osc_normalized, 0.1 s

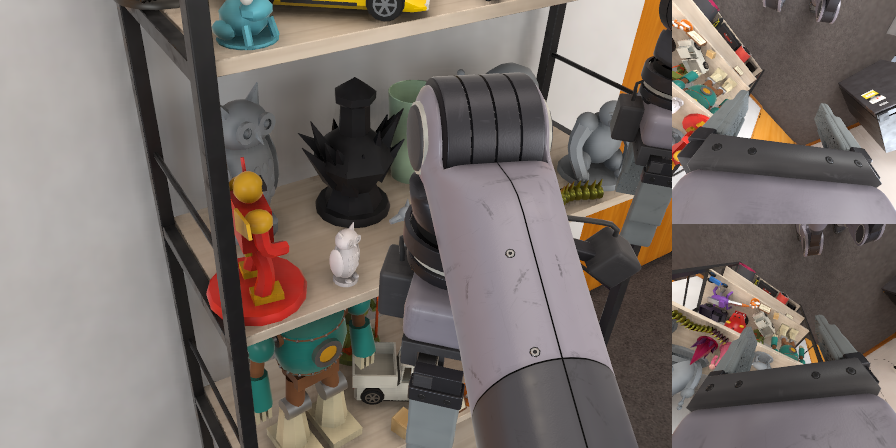R 247 -360 570, 4 0 -100, 0 100 1, 82. L 401 -51 586, 0 0 -100, 0 100 0, 94. Camera 385 272 968, 22 -77 -60, -96 -28 0

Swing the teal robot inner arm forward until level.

[0.048, -0.040, -0.134, 0.008, -0.060, -0.014, -0.28, 0.000, 0.000, 0.000, 0.000, 0.000, 0.000, -1.00]
